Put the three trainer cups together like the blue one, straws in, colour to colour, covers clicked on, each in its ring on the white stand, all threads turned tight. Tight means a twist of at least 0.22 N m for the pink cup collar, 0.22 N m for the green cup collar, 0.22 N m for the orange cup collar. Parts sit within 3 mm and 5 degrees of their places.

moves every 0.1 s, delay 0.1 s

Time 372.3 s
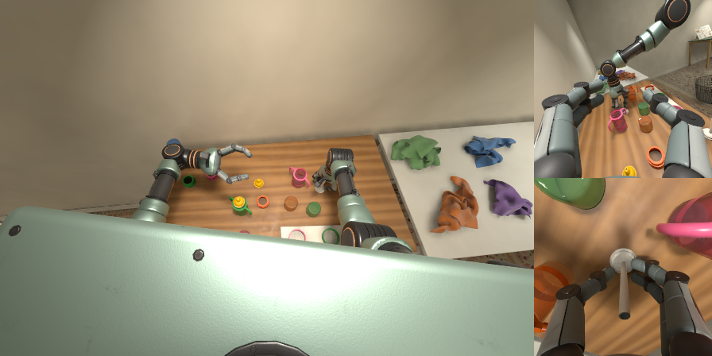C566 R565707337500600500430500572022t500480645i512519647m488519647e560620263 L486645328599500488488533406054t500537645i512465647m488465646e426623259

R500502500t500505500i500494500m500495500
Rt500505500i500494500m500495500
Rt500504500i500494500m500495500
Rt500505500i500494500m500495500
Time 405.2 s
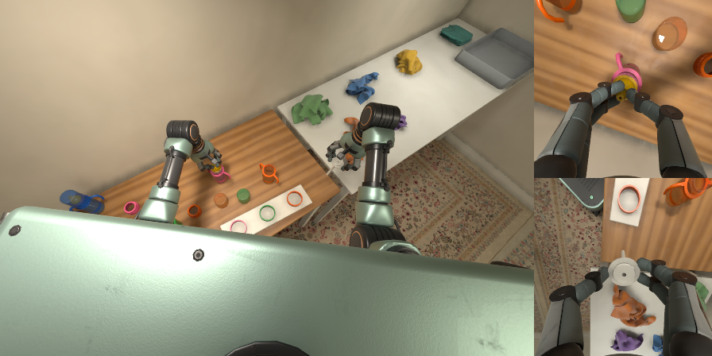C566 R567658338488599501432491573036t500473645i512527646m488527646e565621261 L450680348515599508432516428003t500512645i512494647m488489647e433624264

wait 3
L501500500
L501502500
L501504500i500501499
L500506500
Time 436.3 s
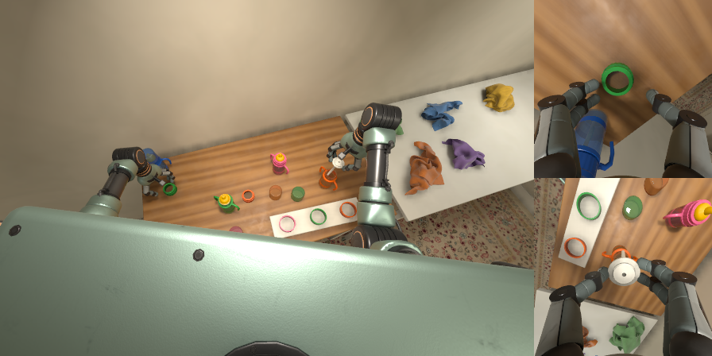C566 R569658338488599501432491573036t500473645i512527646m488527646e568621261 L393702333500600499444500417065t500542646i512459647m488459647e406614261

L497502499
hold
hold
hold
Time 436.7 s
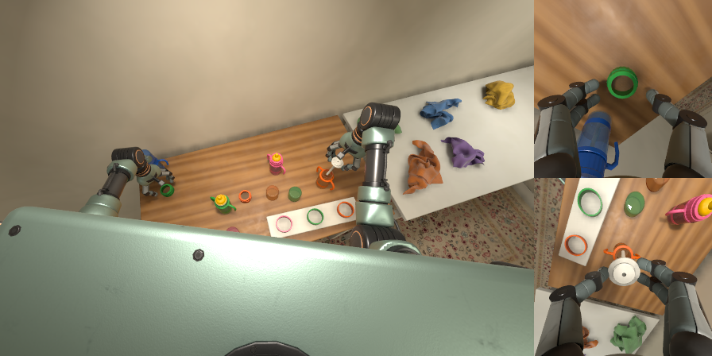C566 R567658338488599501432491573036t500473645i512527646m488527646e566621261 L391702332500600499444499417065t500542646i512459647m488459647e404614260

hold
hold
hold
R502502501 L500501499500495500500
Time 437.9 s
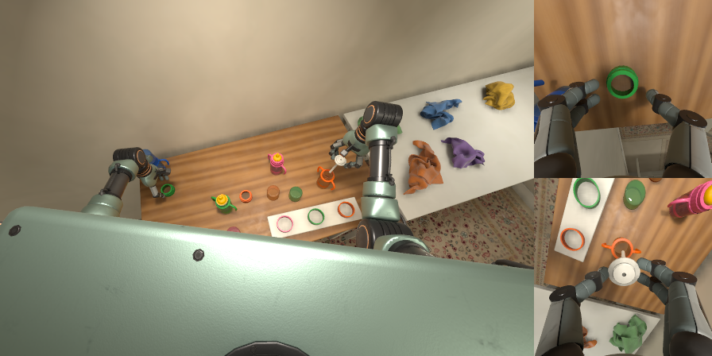C566 R571661342488599501432491573036t500473645i512527646m488527646e569619264 L391703332500600500529500404065t500542646i512459647m488459647e405614260

L502502500500452500500
L502502500500456500500
L501501500501464500500
L501501499500473501500
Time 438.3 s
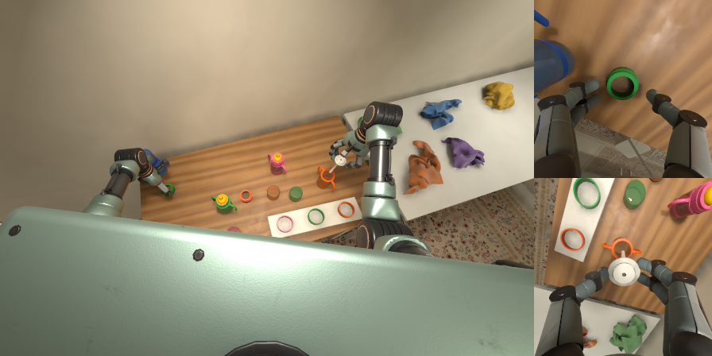C566 R571661342488599501432491573036t500473645i512527646m488527646e569619264 L392703333500600500582499442065t500542646i512459647m488459647e406614261

L501501498500483501500
L501501499500491500500
hold
hold
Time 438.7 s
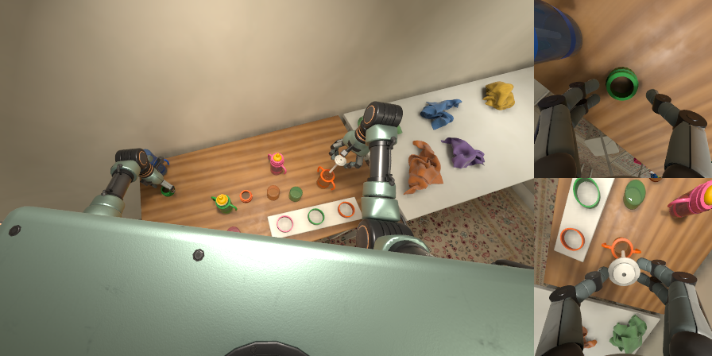C566 R571661342488599501432491573036t500473645i512527646m488527646e569619264 L392704333500600500592500462065t500542646i512459647m488459647e406615261

hold
L501503499
L501507499
L500513499
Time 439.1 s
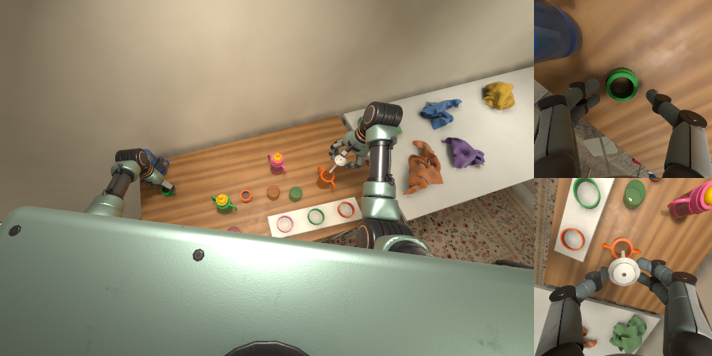C566 R571661342488599501432491573036t500473645i512527646m488527646e569619264 L392705333500600499592500462065t500542646i512459647m488459647e407615262

L500517499501500500500t500496500i500504500m500504500
L500516499t500489500i500512500m500512500
L500512499t500494499i500504499m500504499
L501507500t500498500i500502500m500502500
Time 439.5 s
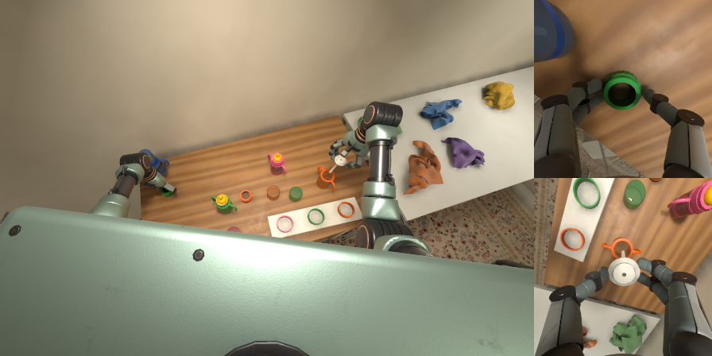C566 R571661342488599501432491573036t500473645i512527646m488527646e569619264 L392711333500600500592500462052t500535645i512466647m488466647e409615264

Lt500499500i500501500m500501500
Lt500490499i500509499m500508499
Lt500482496i500515497m500515497
Lt500477494i500518496m500518496
L500500499
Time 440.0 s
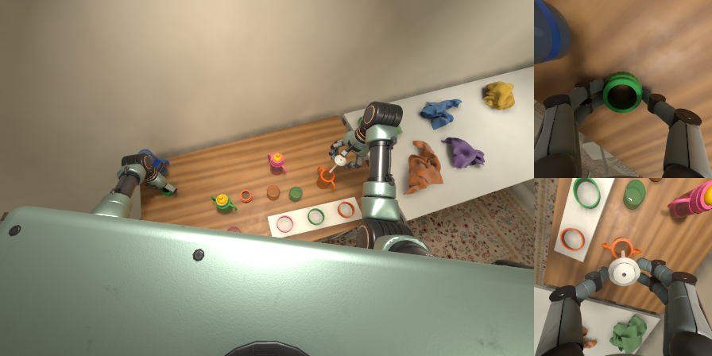C566 R571661342488599501432491573036t500473645i512527646m488527646e569619264 L392712333500600500592500462048t500533645i512467646m488468646e410615265

Lt500477493i500519496m500517496
hold
L500500499
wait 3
R500504499500500499500
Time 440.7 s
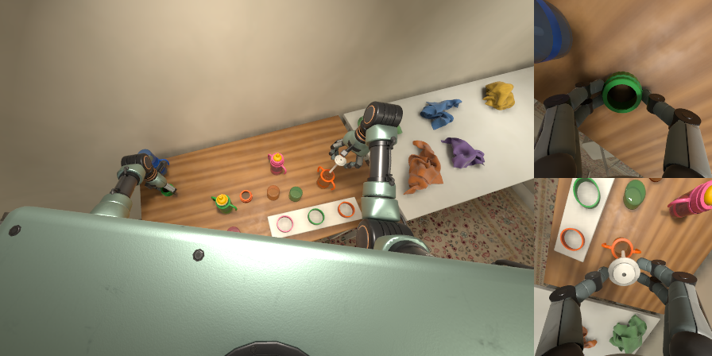C566 R571661342488599501432491573036t500473645i512527646m488527646e569619264 L392712333500600500592500462048t500532645i512467646m488468646e410615265

R499509500 L500500500
R497519500500500498500
R496527500500500496500
R495534499500500495500 L500501499
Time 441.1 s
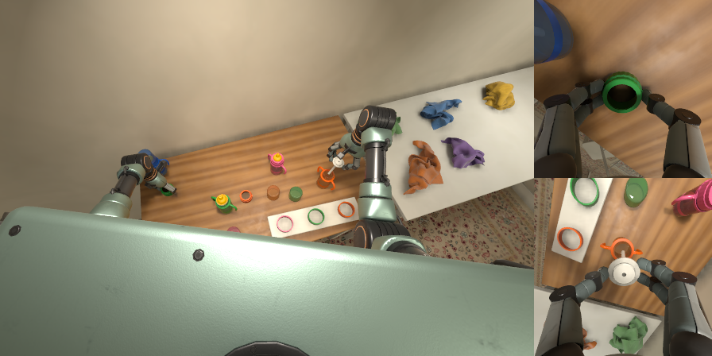C566 R570668343491600501432493573036t500473645i512527646m488527646e566620263 L392711333500600500592500462048t500532645i512467646m488468646e409615265

R495537499500500495500
R497535499501500496500
R498531499501500496500
R499523499 L501500499
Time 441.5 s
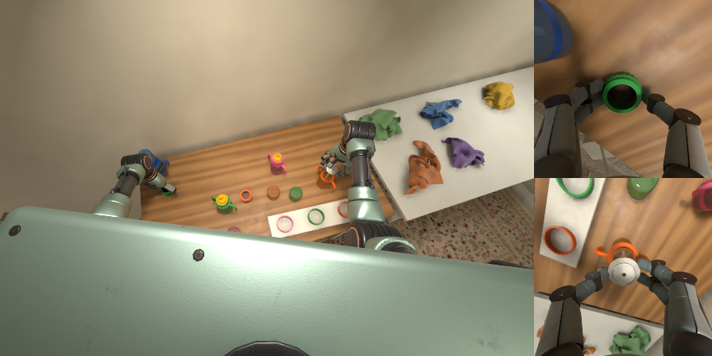C566 R569681343497600501431497573036t500473645i512527646m488527646e563620263 L392712333500600500592500462048t500532645i512467646m488468646e410615265

R500516499500500499500
R501509499
R501505499
hold
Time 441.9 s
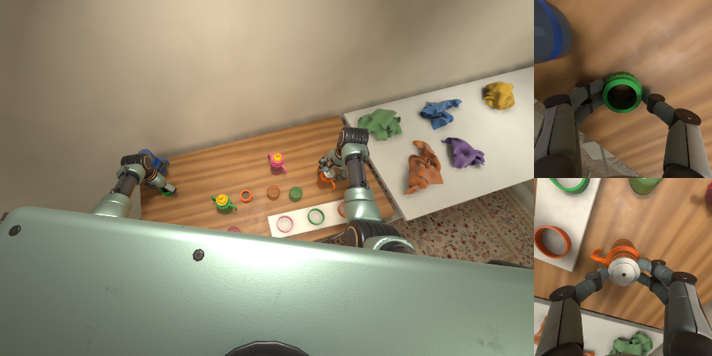C566 R568687343499600501431498573036t500473645i512527646m488527646e562620263 L392711333500600500592500462048t500532645i512467646m488468646e410615265

hold
R501501499t500510498i500492498m500493499 L501496499
R501502499500501500500t500503499i500497499m500497499 L502490499500498500500
Rt500499500i500501500m500501500 L506479501500494500500
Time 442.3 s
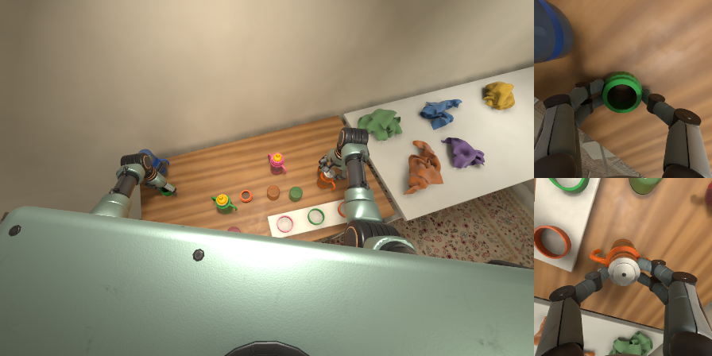C566 R569688343499600501432498573037t500473645i512527646m488527646e562620263 L392710333500600500593500463048t500532645i512467646m488468646e409615264

R501500499500500500500t500498500i500502500m500502500 L511469503500490499500
R501498499500499500500t500497500i500503500m500503500 L517459503500484498500
R501495499t500496500i500504500m500504500 L522452501500480498500
R501489498t500495500i500505500m500506500 L527446497499477499500
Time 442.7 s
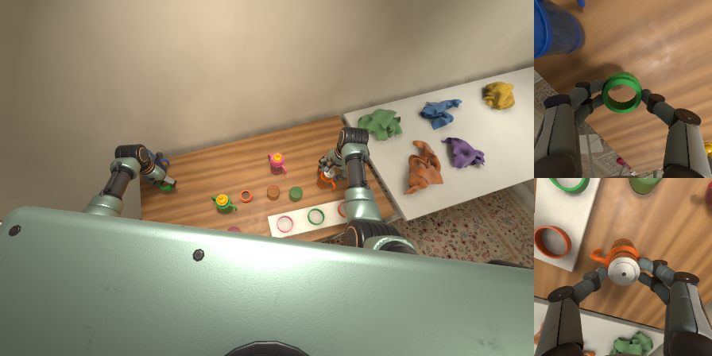C566 R569686343499600501431499573044t500469645i512530646m488530646e562620263 L399693334502600501599499484048t500532645i512467647m488468646e403614257

R502483497t500496500m500504500 L530448492498476499500
R506476494501501500500 L531451487497477500500
R510469490502501500500 L534455483497477500500
R514462483502501500500 L539464480498476501500
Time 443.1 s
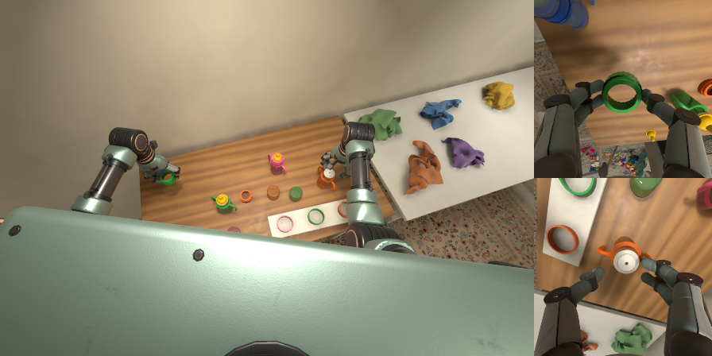C566 R570678341499600502432498573051t500466645i512533646m488534646e563621261 L410674330502600499599499514048t500532645i512467647m488468646e399612253

R516458477502500500500 L544475479499474501500
R515460475502500500500 L550488480499471501500
R512466477502499500500 L554500482500469501500
R508474482 L559508483501465500500
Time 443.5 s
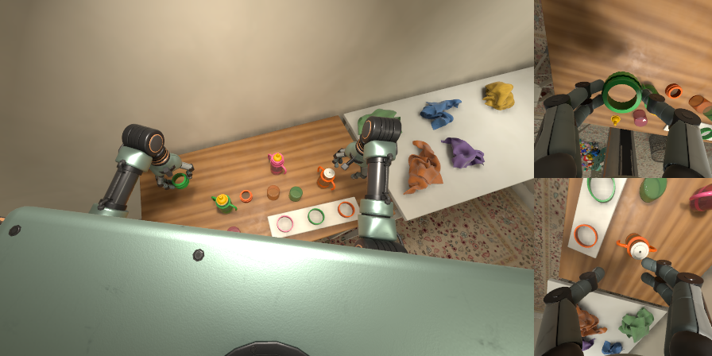C566 R576661333499600506432495573051t500465645i512533646m488534646e567623254 L429665323501600498586500551048t500532645i512467647m488468646e406616248

R505485488501499500500 L557513484501464500500
R502493494 L552514485501467501500
L543513487500472501500
L531510489500479500500
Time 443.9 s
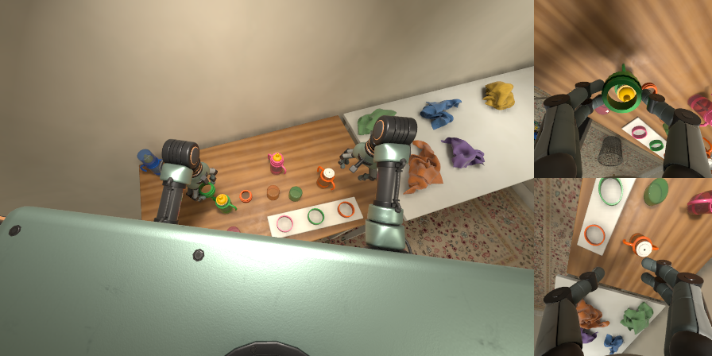C566 R577654329499600507431494572051t500465645i512533646m488534646e569624250 L452669316500600500551500586048t500532645i512467647m488468646e437627240

L519506493500486500500
L509503496500493500500
L502502498
L499502499500500500500
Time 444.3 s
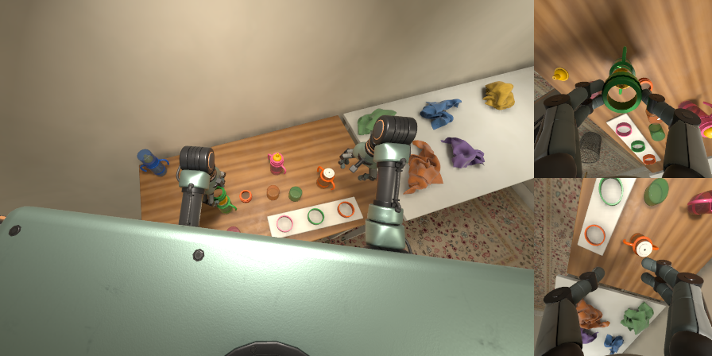C566 R577655329499600507431494572051t500465645i512533646m488534646e570624250 L459671314500600500535500594048t500532645i512467647m488468646e453626236

L499501499
hold
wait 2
R499500499
hold
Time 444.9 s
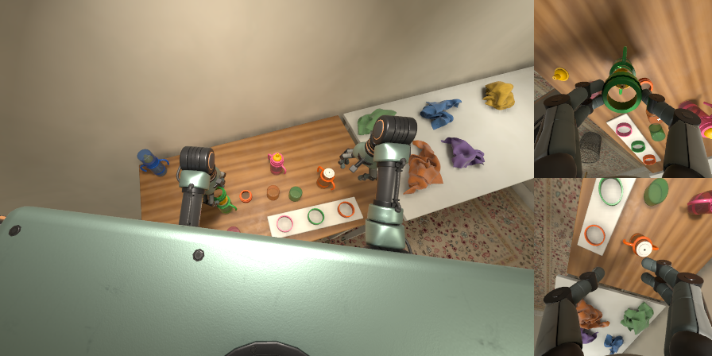C566 R577655329499600507431494572051t500465645i512533646m488534646e570624250 L459672314500600500535500594048t500532645i512467647m488468646e452626236

hold
hold
L500504500499500500500
L500509500497500499500
L500517502491500497500
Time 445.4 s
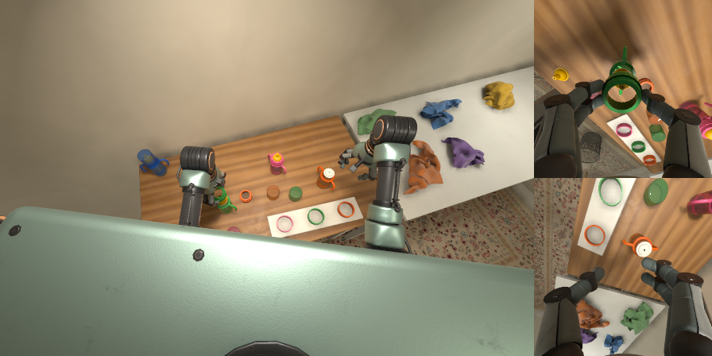C566 R577654329499600507431494572051t500465645i512533646m488534646e569624250 L459672314500600498535501594048t500532645i512467647m488468646e452626236

L499522504486500494500
L497521505486500493500
L497516504488500494500
L498508501493500497500
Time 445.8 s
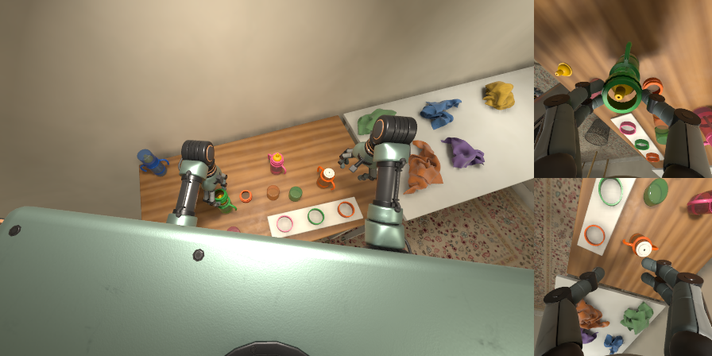C566 R577654329499600507431494572051t500465645i512533646m488534646e569624250 L459681315508598480536516592048t500532645i512467647m488468646e446627246

hold
hold
hold
hold
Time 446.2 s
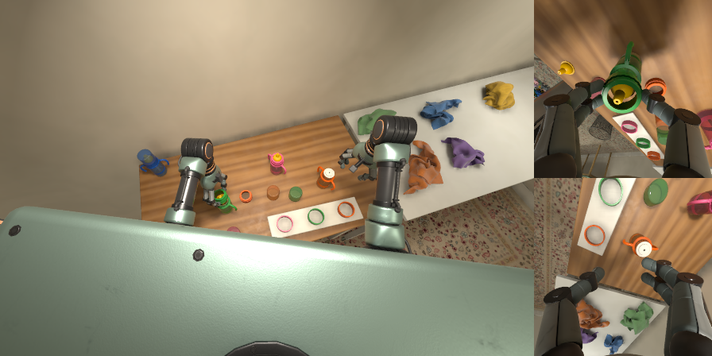C566 R577654329499600507431494572051t500465645i512533646m488534646e569624250 L459682316510597476536519591048t500532645i512467647m488468646e443627250

hold
L500502500
hold
hold
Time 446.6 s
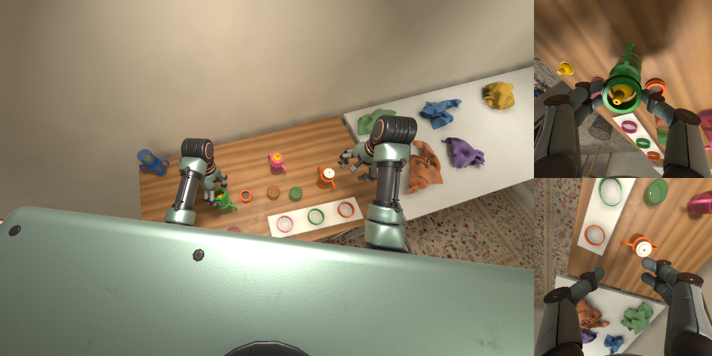C566 R577654328499600507431494572051t500465645i512533646m488534646e570624250 L459682315510597476536519591048t500532645i512467647m488468646e444627250

hold
R500501499
L500501499
L500503499
L500505498
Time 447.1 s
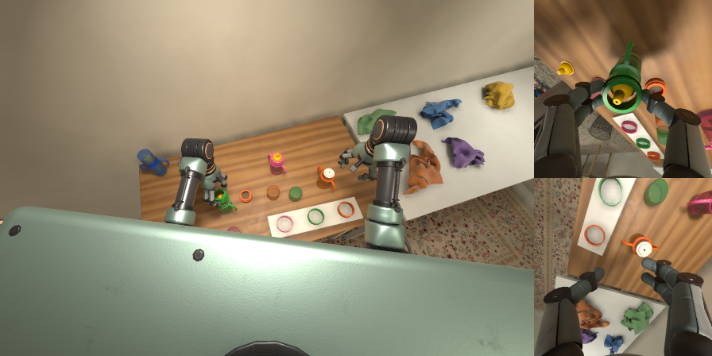C566 R577654329499600507431494572051t500465645i512533646m488534646e569624250 L459682316510597476536519591048t500532645i512467647m488468646e444627250

L500506498
L500506499
L501505498
L501503497
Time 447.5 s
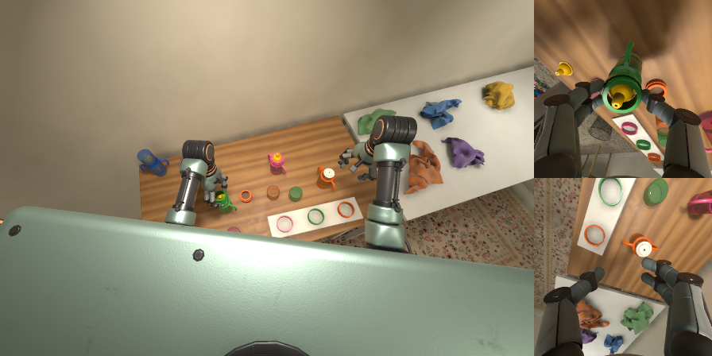C566 R577654329499600507431494572051t500465645i512533646m488534646e569624250 L459684315510597476536519591048t500532645i512467647m488468646e444627250

L501502495503500501500
L502502495508500503500
L502502496510500504500
L501503497508500504500
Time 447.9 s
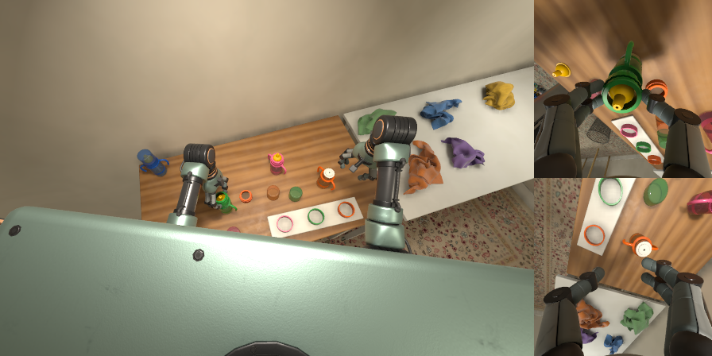C566 R577654329499600507431494572051t500465645i512533646m488534646e570624250 L460685314507598483536513592048t500532645i512467647m488468646e447627243

L500504498506500503500
L500504499505500502500
L500504499506500503500
L500505498507500503500
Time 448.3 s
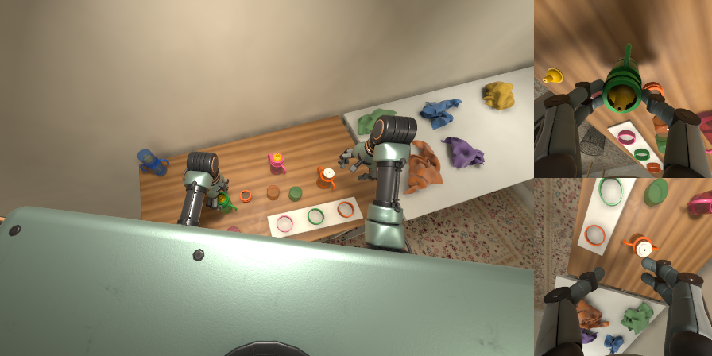C566 R577654329499600507431494572051t500465645i512533646m488534646e569624250 L460686314503600491535507593048t500532645i512467647m488468646e449627240

L500506497507500503500
hold
L500502499502500501500
hold
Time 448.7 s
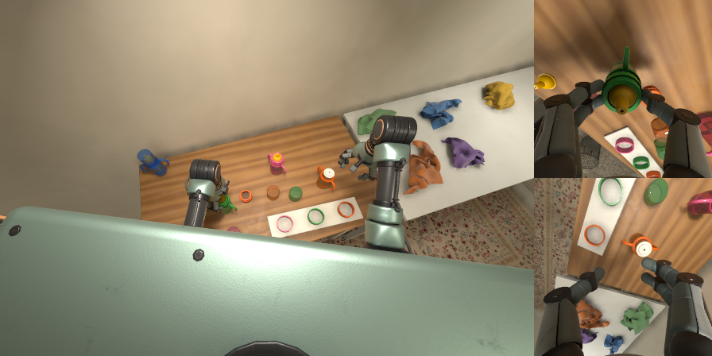C566 R577654329499600507431494572051t500465645i512533646m488534646e569624250 L459688314499600499535501594048t500532645i512467647m488468646e451626235

hold
hold
L500500499
L500501499
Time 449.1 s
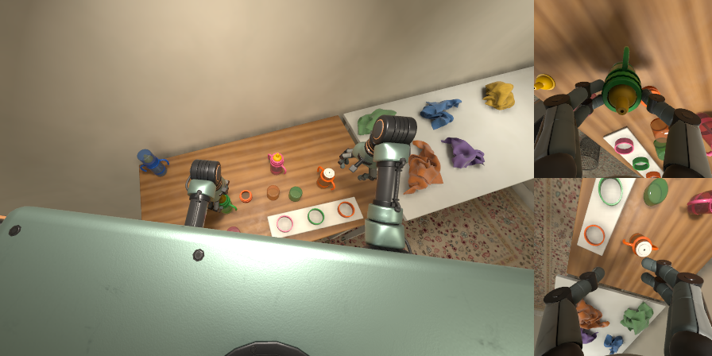C566 R577654329499600507431494572051t500465645i512533646m488534646e569624250 L460688314499600500535500594048t500532645i512467647m488468646e452626234

L500504498
L500505498500509500500
L500506498500530500500
L500506497500550500500
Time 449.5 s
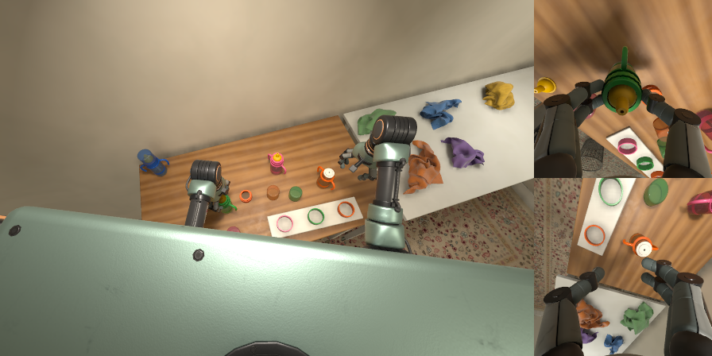C566 R577655329499600507431494572051t500465645i512533646m488534646e569624250 L460688314499600501551500586047t500532645i512467646m488468646e452626235

L500506497499558500500
L500507497499559500500
L499507497500560500500
L499506497500559500500
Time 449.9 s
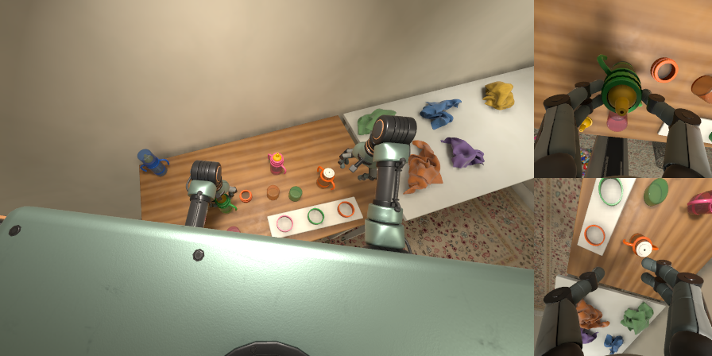C566 R577655329499600507431494572051t500465645i512533646m488534646e569624251 L460688314499600501596501530047t500532645i512467646m488468646e452626235

L499506497499560500500
L499506497499560500500
L499506497499560500500
L499506497500559500500
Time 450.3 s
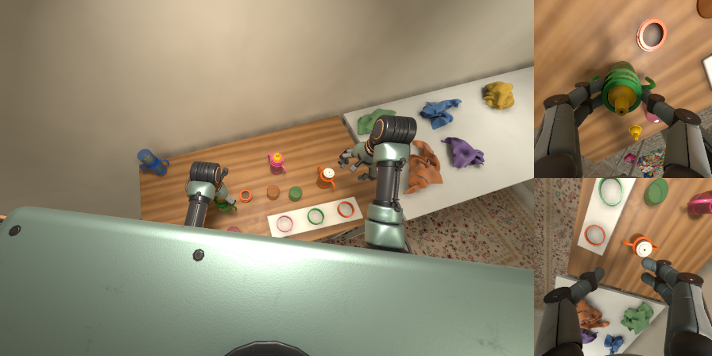C566 R577655329499600507431494572051t500465645i512533646m488534646e569624251 L459689314500600501585501448047t500532645i512467646m488468646e451626234

L499506498500560500500
L499506498499560500500
L499506498499558500500
L499506498499559500500
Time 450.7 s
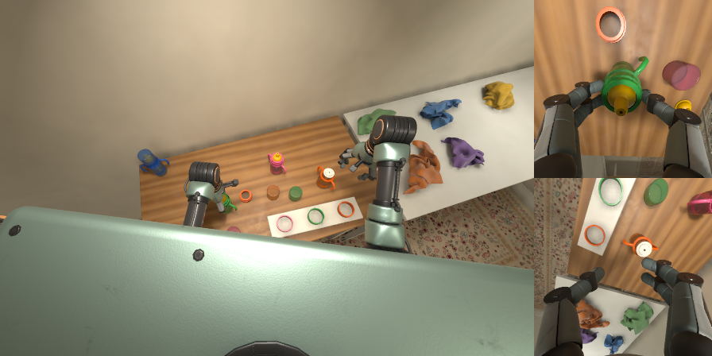C566 R577654329499600507431494572051t500465645i512533646m488534646e569624251 L459689314501600501506501400047t500532645i512467646m488468646e450626234

L499506498499560500500
L499506498499559500500
L499506498500558500500
L499506498500559500500
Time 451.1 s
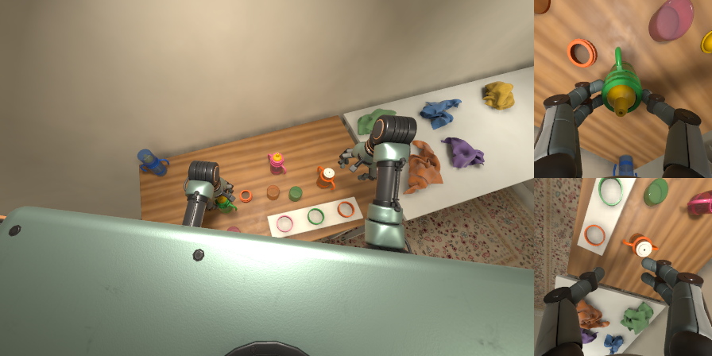C566 R577654329499600507431494572051t500465645i512533646m488534646e569624251 L459689314501600500436501423047t500532645i512467646m488468646e450626235

L500506498499559500500
L500506499499559500500
L500506498499560500500
L500506498500558500500
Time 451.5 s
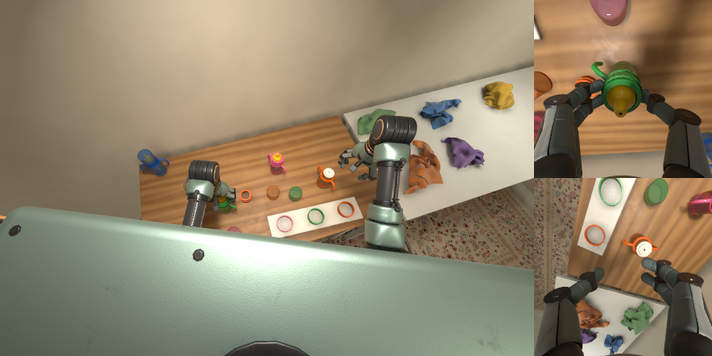C566 R577654329499600507431494572051t500465645i512533646m488534646e569624251 L459689314500600499400500508047t500532645i512467646m488468646e450626235

L500506498500559500500
L500506498500560500500
L500506498500559501500
L500506498500558501500
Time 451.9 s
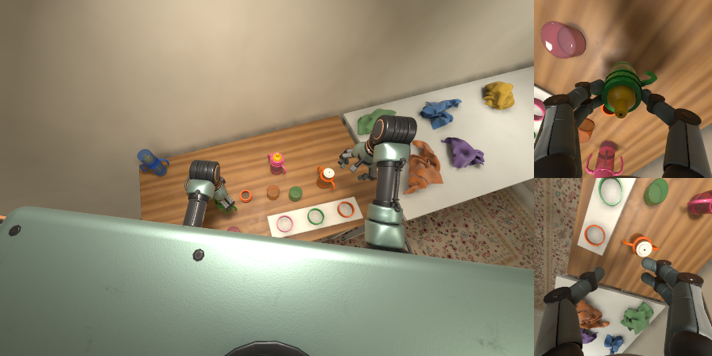C566 R577654329499600507431494572051t500465645i512533646m488534646e569624251 L459689314500600500432500573047t500532645i512467646m488468646e450626235

L500506498499555500500
L500506498499536500500
hold
hold
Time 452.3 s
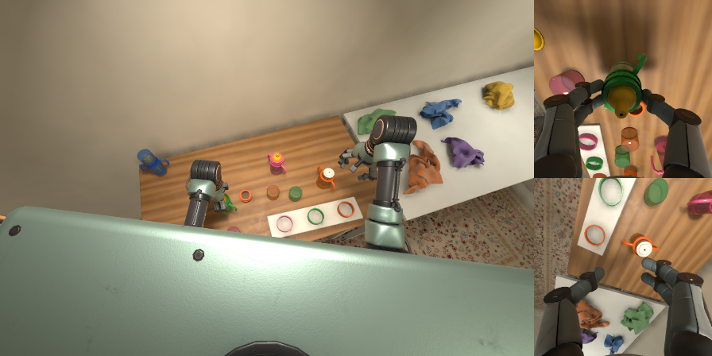C566 R577654329499600507431494572051t500465645i512533646m488534646e569624251 L459689314499600499488500599047t500532645i512467646m488468646e451626236

hold
L500503498t500489498i500510499m500509499
L500500499t500499500i500501500m500501500
L499500499t500501500i500499500m500499500
Lt500502500i500497500m500497500
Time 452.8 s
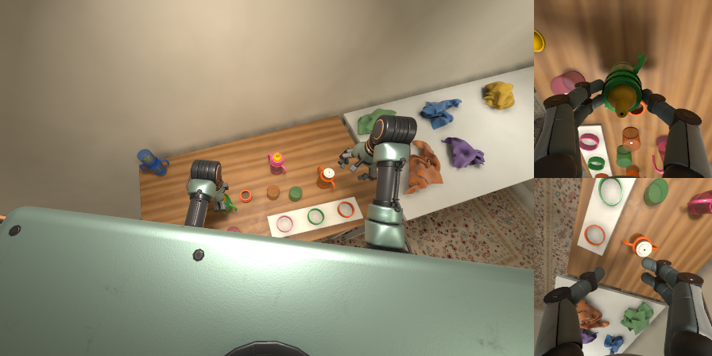C566 R577654329499600507431494572051t500465645i512533646m488534646e569624250 L460689314499600499488501599051t500534645i512466647m488467646e452626235

Lt500503500i500496500m500496500
L500500499500495500500t500508500i500492500m500492500
L500500499501475500500t500509500m500492500
L499500499501454499500
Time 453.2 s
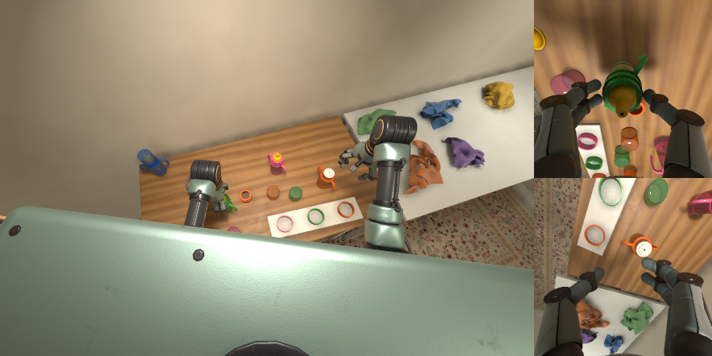C566 R577654329499600507431494572051t500465645i512533646m488534646e569624250 L459689314499600499481501598061t500539645i512461647m488461646e451626235

L499500499501444499500
L499501499500442500500
L499501498500442500500
L499501498500442500500
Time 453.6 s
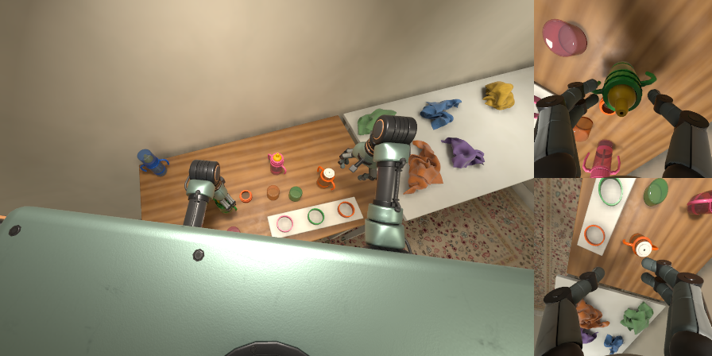C566 R577654329499600507431494572051t500465645i512533646m488534646e570624250 L459688314500600500416500555069t500544645i512457647m488457646e451626235

L499501498500442500500
L500501498500442500500
L500501499500443500500
L500501499500442500500
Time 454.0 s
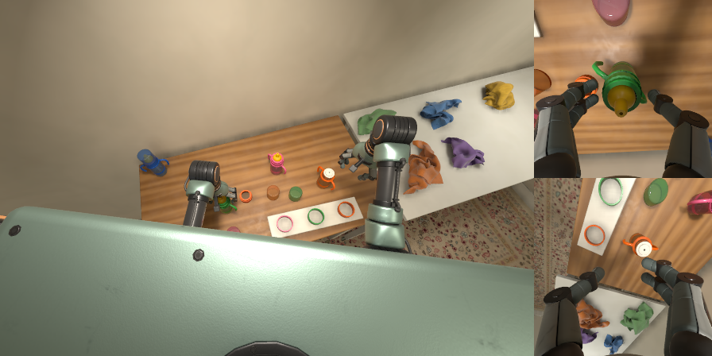C566 R577654329499600507431494572051t500465645i512533646m488534646e569624250 L459688313500600500407500463070t500544645i512457647m488457646e451626234

L500501499500442500500
L500501498500442500500
L500501498500443500500
L501501499500442500500
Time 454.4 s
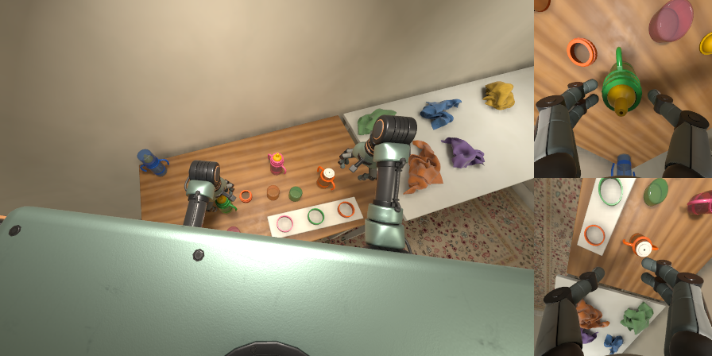C566 R577654329499600507431494572051t500465645i512533646m488534646e569624250 L459688313500600500466500406070t500544645i512457647m488457646e451626234

L501501499501442500500
L501501499501443500500
L501501499500441500500
L500501500500443500500
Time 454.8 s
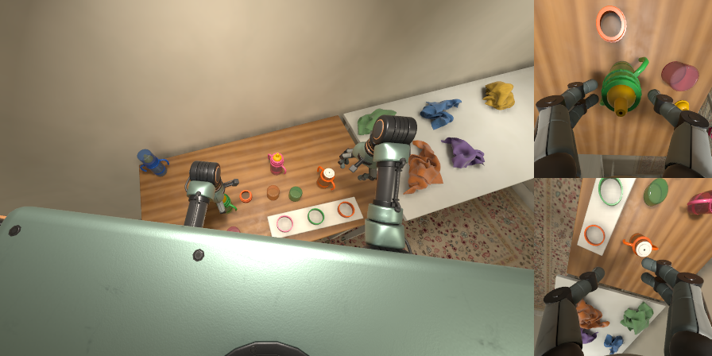C566 R577654329499600507431494572051t500465645i512533646m488534646e569624250 L460688313500600500539500408070t500544645i512457647m488457646e451626234

L500501500500443500500
L500501500500443500500
L500500500500441500500
L500500500500441500500
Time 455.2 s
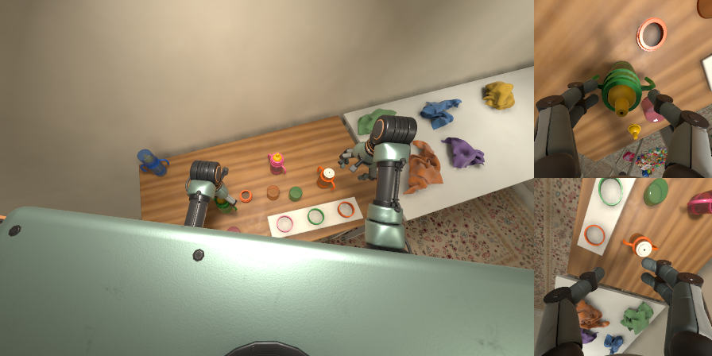C566 R577654329499600507431494572051t500465645i512533646m488534646e569624250 L460688313500600500597500477070t500544645i512457647m488457646e451626234

L500501500500446500500
L500501499500465500500
L500501499501486500500
hold
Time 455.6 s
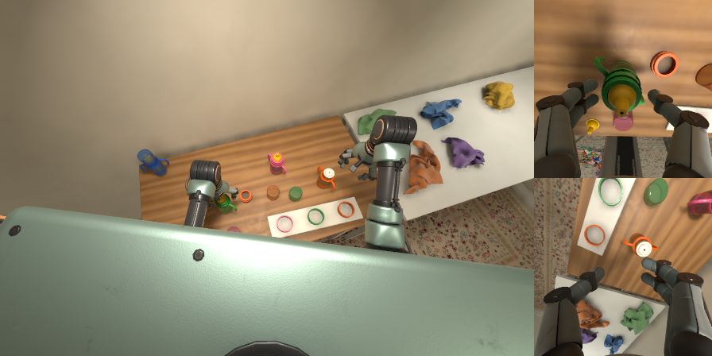C566 R577654329499600507431494572051t500465645i512533646m488534646e569624250 L460688313500600500596500529070t500544645i512457647m488457646e451626235

hold
L499501499500501500500t500495500i500504500m500504500
Lt500488500i500512500m500512500
L500501499500502500500t500488500m500512500
